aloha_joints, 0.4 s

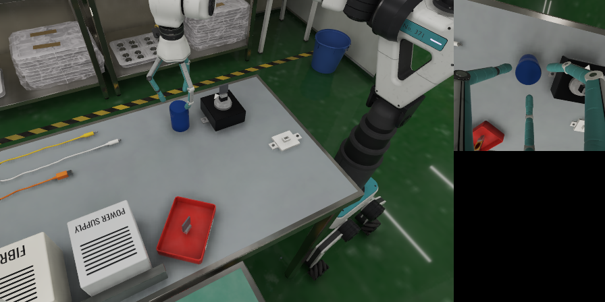R joints 103 61 -91 104 95 -95 -111, 592 -359 119, 0 0 -100, -90 43 0, 73, tips 0 -43 200, 37 21 200, -37 21 200. Torso joints 268. Base. Camera 900 269 729, -40 -49 -78, -81 58 5
[1.803, 1.070, -1.580, 1.822, 1.651, -1.656, -1.939, 0.42, 0.000, -0.043, 0.200, 0.037, 0.021, 0.200, -0.037, 0.021, 0.200, 0.268, 0.000, 0.000, 0.000]

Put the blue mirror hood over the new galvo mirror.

[1.787, 1.077, -1.584, 1.833, 1.633, -1.632, -1.948, 0.42, 0.000, -0.043, 0.200, 0.038, 0.021, 0.200, -0.037, 0.021, 0.200, 0.268, 0.000, 0.000, 0.000]
